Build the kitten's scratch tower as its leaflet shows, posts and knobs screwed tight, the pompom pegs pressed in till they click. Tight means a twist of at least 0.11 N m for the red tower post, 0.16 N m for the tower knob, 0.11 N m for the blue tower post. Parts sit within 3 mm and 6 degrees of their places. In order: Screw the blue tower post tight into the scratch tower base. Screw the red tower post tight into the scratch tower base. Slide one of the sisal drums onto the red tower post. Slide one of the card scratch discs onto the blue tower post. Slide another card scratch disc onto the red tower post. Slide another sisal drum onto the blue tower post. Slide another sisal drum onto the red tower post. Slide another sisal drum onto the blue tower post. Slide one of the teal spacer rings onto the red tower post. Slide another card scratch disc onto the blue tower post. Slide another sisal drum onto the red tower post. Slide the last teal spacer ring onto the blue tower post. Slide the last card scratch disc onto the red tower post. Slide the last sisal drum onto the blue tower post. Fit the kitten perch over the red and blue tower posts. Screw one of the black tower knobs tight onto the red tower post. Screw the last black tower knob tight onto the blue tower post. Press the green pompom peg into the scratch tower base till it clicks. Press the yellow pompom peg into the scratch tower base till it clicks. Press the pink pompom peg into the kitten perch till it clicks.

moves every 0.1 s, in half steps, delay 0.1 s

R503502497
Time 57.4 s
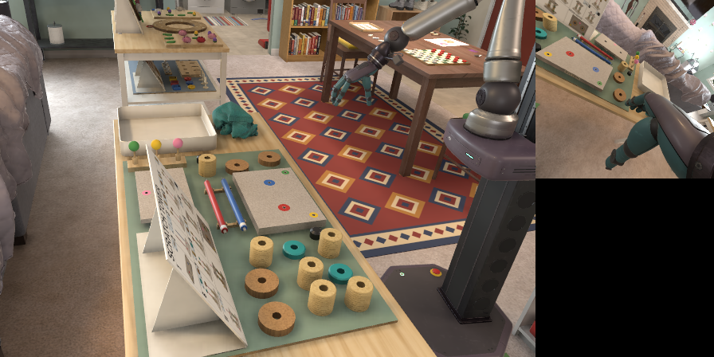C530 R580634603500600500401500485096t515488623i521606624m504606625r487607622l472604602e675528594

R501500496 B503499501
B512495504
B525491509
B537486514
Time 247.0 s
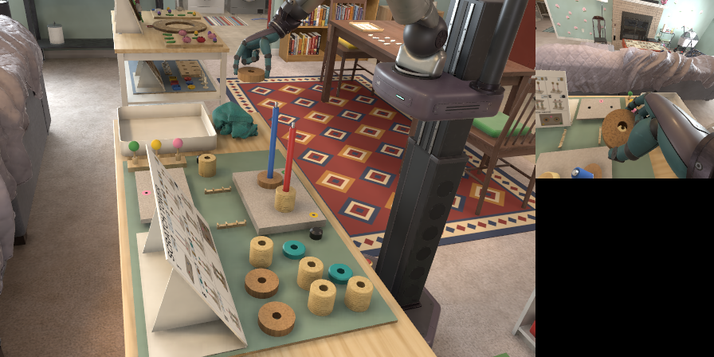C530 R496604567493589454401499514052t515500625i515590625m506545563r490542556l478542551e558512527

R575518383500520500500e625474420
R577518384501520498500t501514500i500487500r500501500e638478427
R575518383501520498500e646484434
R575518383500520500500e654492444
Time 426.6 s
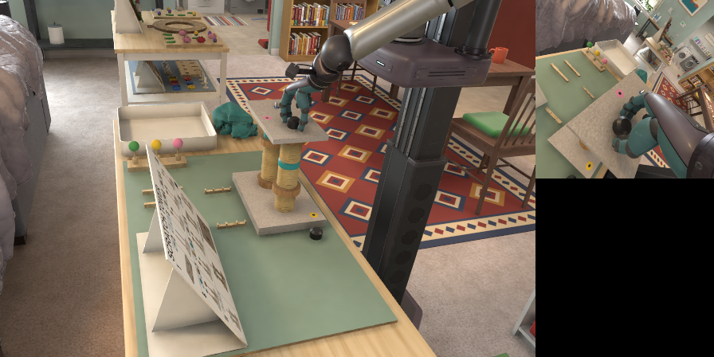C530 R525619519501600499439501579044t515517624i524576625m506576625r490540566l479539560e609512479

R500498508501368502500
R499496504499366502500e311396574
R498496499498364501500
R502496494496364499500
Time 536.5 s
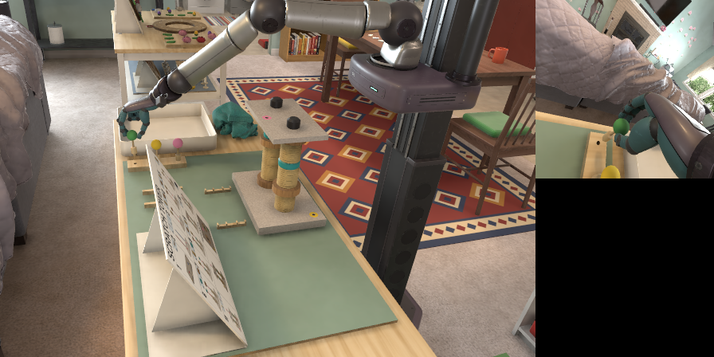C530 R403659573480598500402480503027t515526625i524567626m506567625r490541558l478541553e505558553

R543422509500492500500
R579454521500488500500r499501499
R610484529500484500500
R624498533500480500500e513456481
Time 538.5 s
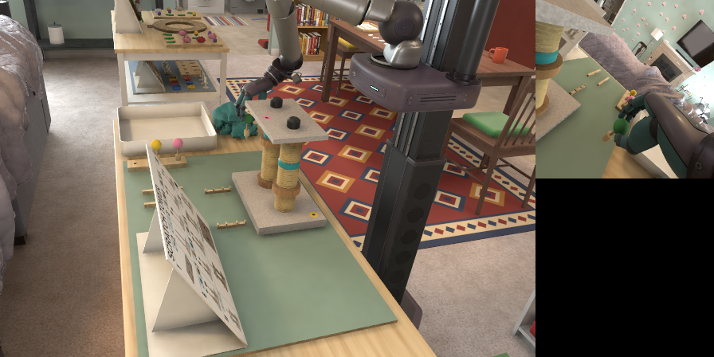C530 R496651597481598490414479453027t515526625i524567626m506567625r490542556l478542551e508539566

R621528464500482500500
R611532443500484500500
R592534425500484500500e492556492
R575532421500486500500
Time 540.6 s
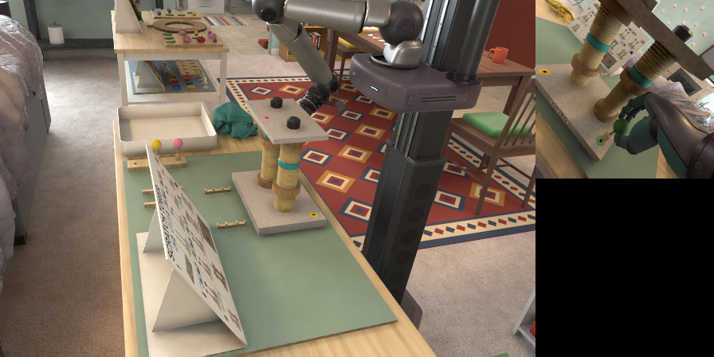C530 R527663570483598486424479439027t515526625i524567625m506567625r490543556l478542551e505555564

R501508502
R504510501
R502510501
R502508501
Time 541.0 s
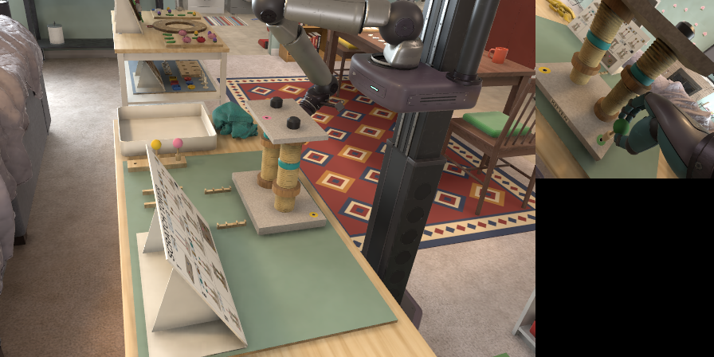C530 R527664571483598486423478439027t515526625i524567625m506567625r490543556l478542551e505556565

R502506501
R502504501
R502504501
R502504501
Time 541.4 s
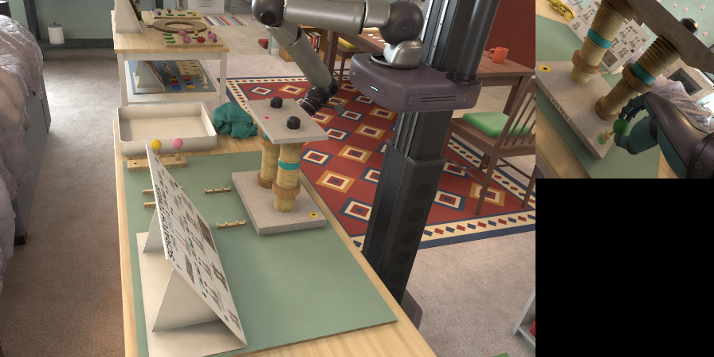C530 R527665571483598486423479439027t515526625i524567625m506567625r490543556l478542551e505557565

R502506501
R502506501
hold
hold
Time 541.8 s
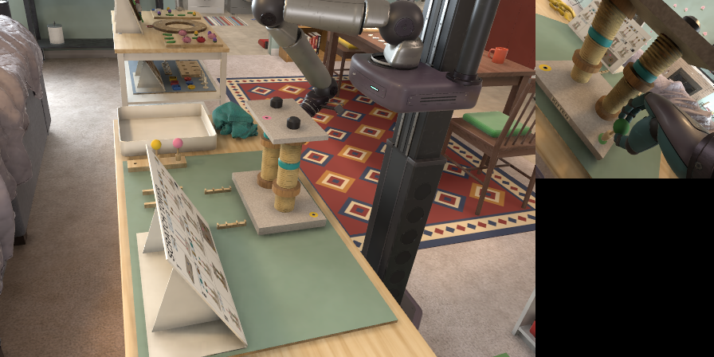C530 R527666571483598486424478439027t515526625i524567625m506567625r490543556l478542551e505558565

hold
Rt502529489i497484495m500486494
Rt503531489i497483495m500485494
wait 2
R502502499
R504504499
R504506499
R504508501
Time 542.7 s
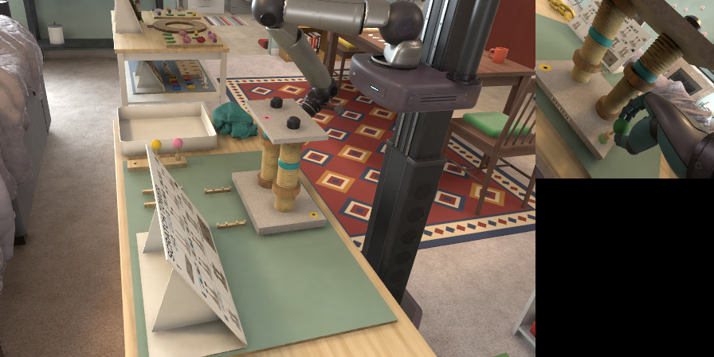C530 R527666570483598486424478439026t515526625i523567625m507567625r490543556l478542551e505558565

R504508501
R504508499
R504508499
hold
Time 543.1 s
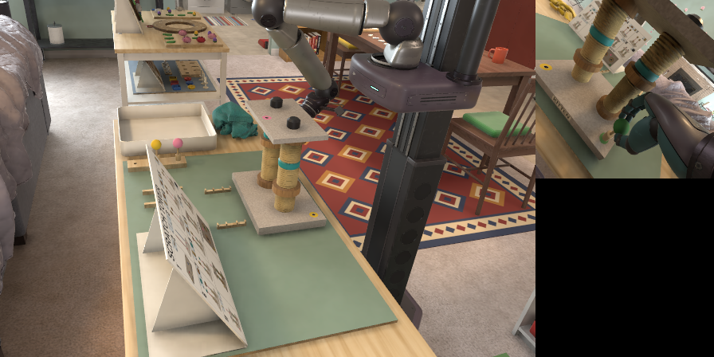C530 R527667570483598486424478439026t515526625i523567625m507567625r490543556l478542551e505559566

R504510501
hold
R504512501
hold
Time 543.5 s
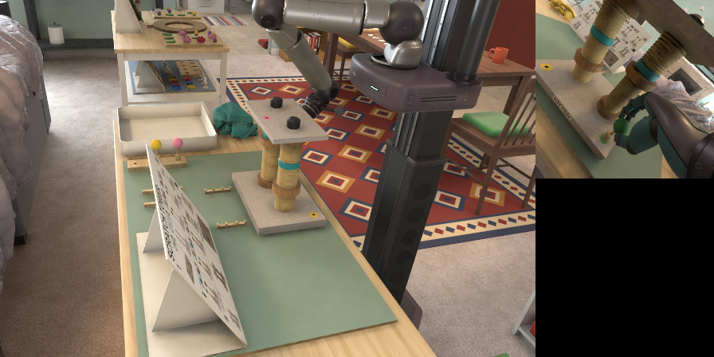C530 R527667570483598486424478439026t515526624i523567625m507567625r490543556l478542551e505559566

R501514502
R501514502
R501516502
Rt502531488
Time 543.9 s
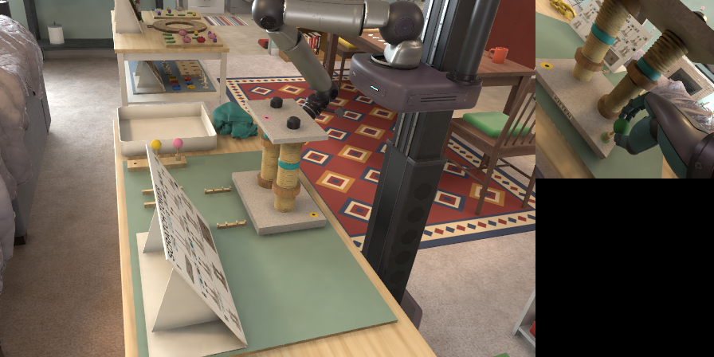C530 R527669570483598486424478439026t515526624i523567625m507567625r490543556l478542551e505560566

R504512501
R504514501
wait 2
R502500501500500500500
hold
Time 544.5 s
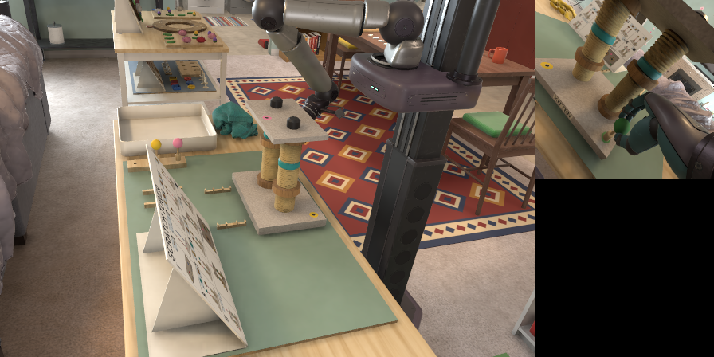C530 R527669570483597486424478439026t515527624i523568625m507568625r490543556l478542551e505561567

hold
hold
R502500501
hold
hold
R502500501
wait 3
Rt503532488i498484495m499485494
hold
R502502501t502518495i499491498m499491497
R502510501t500502500i500499500m500499500
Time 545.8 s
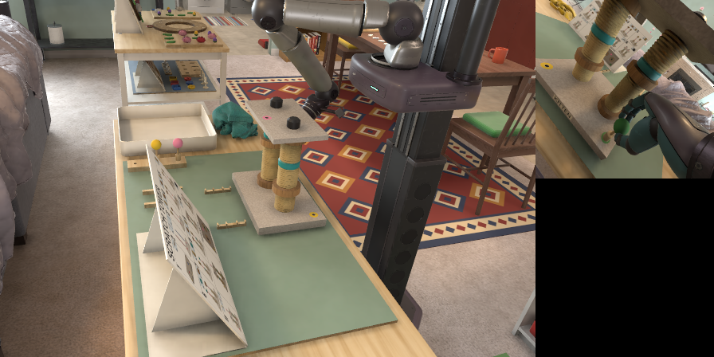C530 R527669570483597486424478439026t515527624i523568625m506567625r490543556l478542551e505561567

R501514502502500499500t500498500i500502500m501502500
R501514502t500496500i500504500m501504500
R503498505t500490500i499508500m501509500r500499502l500499501
R504468507i500510500m500510500l501498503
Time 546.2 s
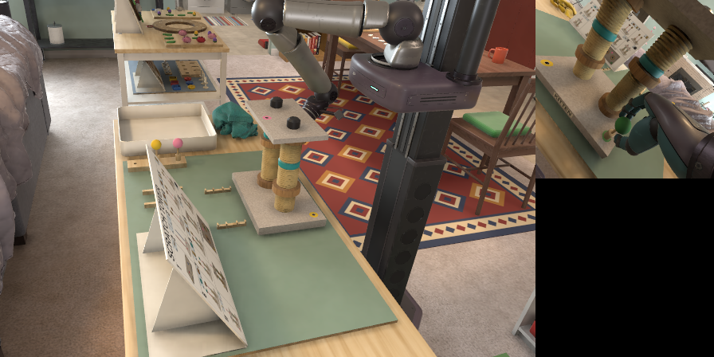C530 R527670570483598487424479439033t515523624i524571626m507571625r490543556l478542551e505562567

R502450530t500494500i500505500m500505500r500498506l501498506
R499450566502500499500r500499504l500500504
R487458596502502499500l500500503
R461462606501506498500r500500502l500500502
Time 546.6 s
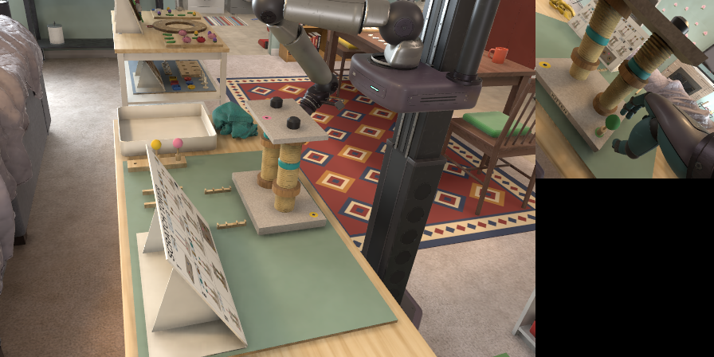C530 R527663577484598488423480439047t515516624i523578626m507578625r490541562l478540556e505557568

R436464599500510500500e506460522
R417464586500512500500r500500502l500500502
R405466570500516500500r500500502
R392474548500518500500r500500502l501500501
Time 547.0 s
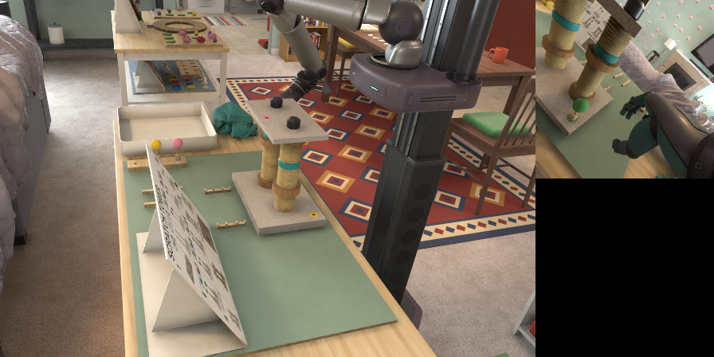C530 R516657594484598488420480443047t515516624i523578626m507578625r490541564l478540558e506550573

R382482522502522501500
R377492496502524501500r500499501
R377500480502526501500e501470442
R378504469502526501500
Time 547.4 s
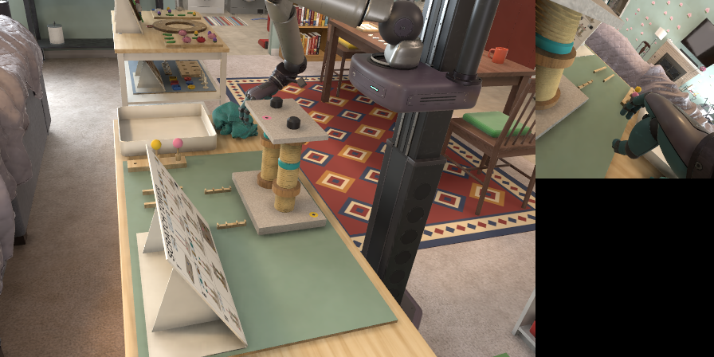C530 R496655598483598491413480454047t515516624i523578626m507578625r490540565l479540559e507542569

R378506468501524502500
R377506465499524502500
R377506465499524502500
R376506467500526500500e502498455
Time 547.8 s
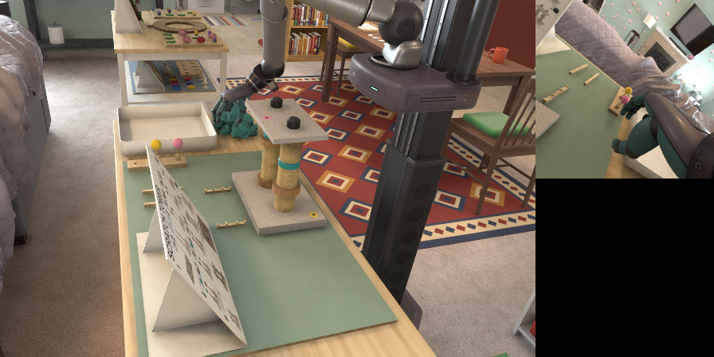C530 R474656592482598493408480467047t515516624i523578626m507578625r490540566l479540559e508539560

R377506465502526501500e500506452
R379506466502526501500
R379506466502524501500
R378506468502524501500
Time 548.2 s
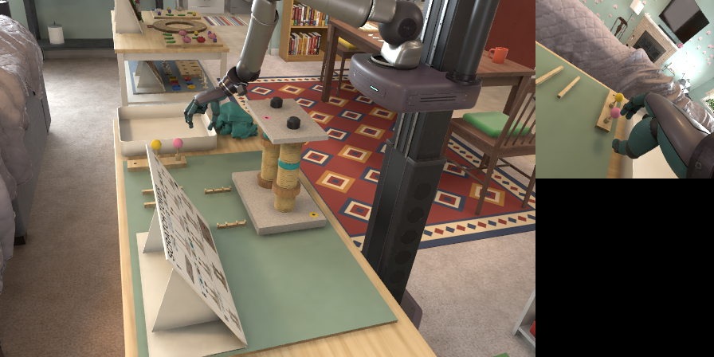C530 R453657587481598496404481481047t515516624i523578626m507578625r490540566l479540559e508539553

R378506468501524502500
R378506468501524502500
R392506471499522502500e495536488
R417504478500518500500
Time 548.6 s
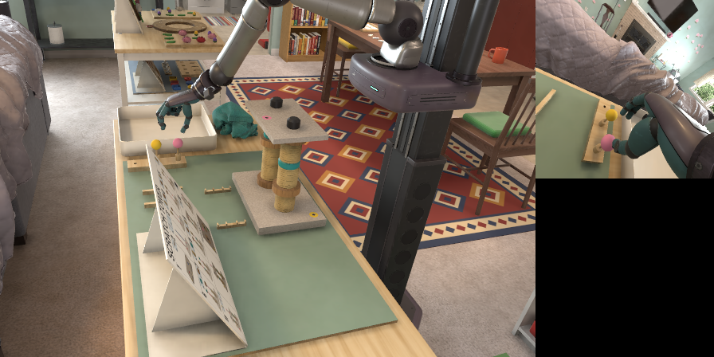C530 R431658581480598499402480495047t515516624i523578626m507578625r490540566l479540559e507542551

R448504486502512501500
R471500492
R486500496
R492500498500502500500
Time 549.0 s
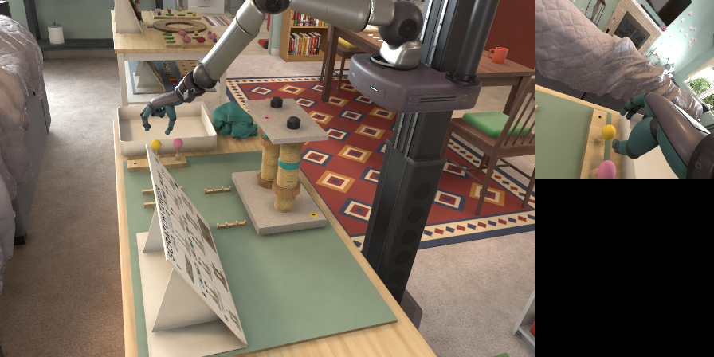C530 R422659579481598501402481502047t515516624i523578626m507578625r490540566l479540559e507546550

hold
hold
hold
hold
R501514498499500502500
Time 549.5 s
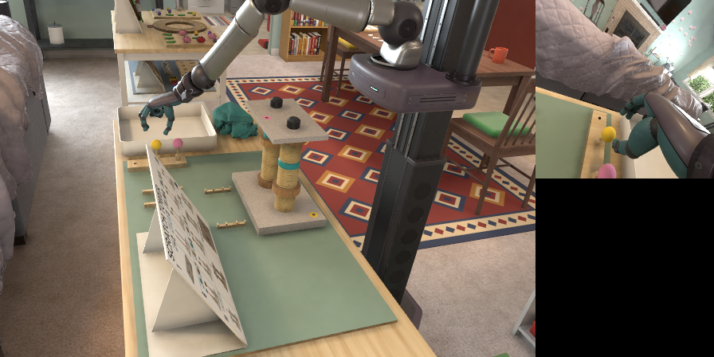C530 R421659579481598501402481503047t515516624i523578626m507578625r490540566l479540559e506547550

R501532498499500504500
R499546498
R499550498t500505500i500494500m500495500
R501544498
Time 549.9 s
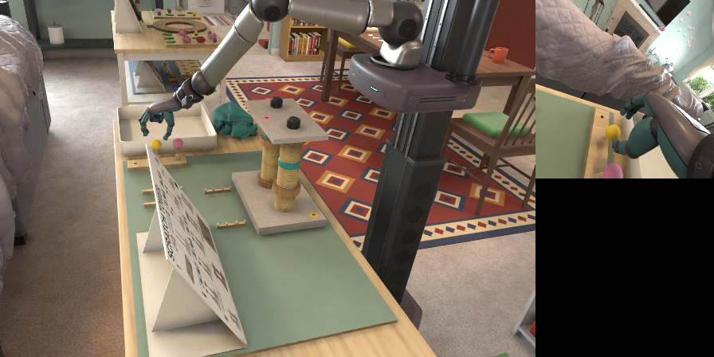C530 R420664578479598500402479503047t515516624i523578626m507577625r490540566l479540559e506551550

R502538501t500505500i500494500m500495500
R502524501t500504500i500494500m500495500
Rt500504500i500494500m500495500
Rt500504500i500494500m500495500
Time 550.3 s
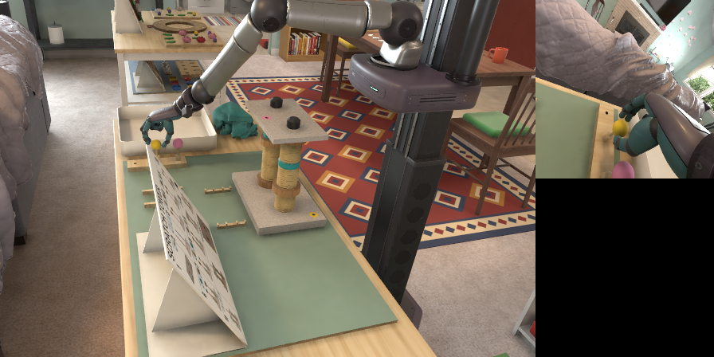C530 R420671578479598500402479503033t515522624i524569626m507570625r490540566l479540559e505558550

Rt500505500i500494500m500495500
R502498501t500500499i500499500m500495500
Rt501505499i500496499m499498499
Rt501514497i499493498m499496498r500501498l500500498
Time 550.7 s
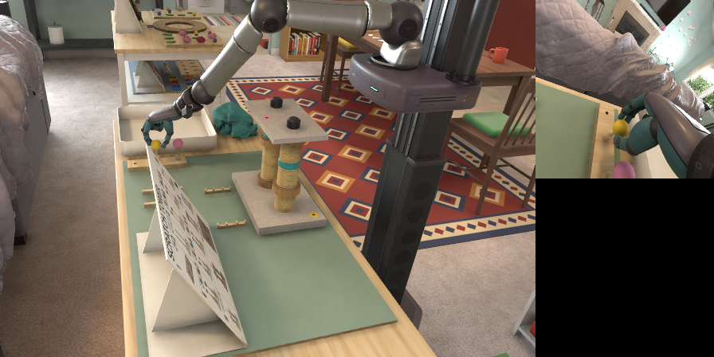C530 R420671578479598500402479503030t515521625i524566626m507566626r490540566l479540559e505558550

Rt502521495i499491497m499494497r500500497
Rl501500497
Ri498489497m500492497r500500497
Rr500500497l501501498
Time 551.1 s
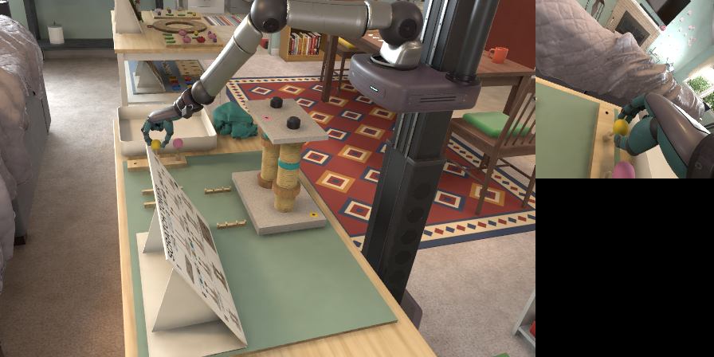C530 R420671578479598500402479503027t515524624i524566626m506566625r490540563l479540557e505558550

Rt502519495m500491497l500500498
Rt502520495r500500497l500500498e499492520
Ri499488497l500500498e498480547
Rr500501497l500501498e499472566
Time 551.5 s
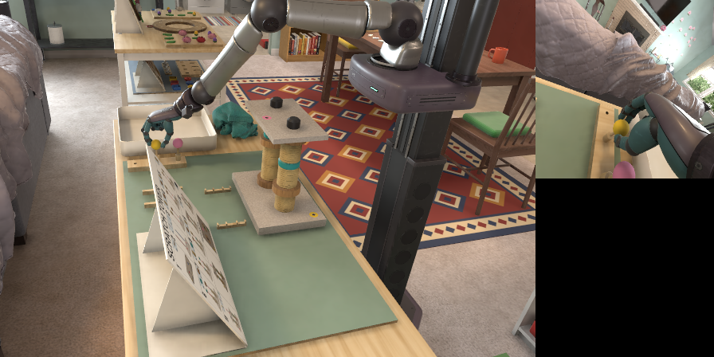C530 R420671578479598500402479503027t515524624i524565626m506566625r490540560l479540554e505558551

Rt502521494i498488496l500501498e500474577
Re502482579
Re504488578
Rr500501499l500501499e507492574
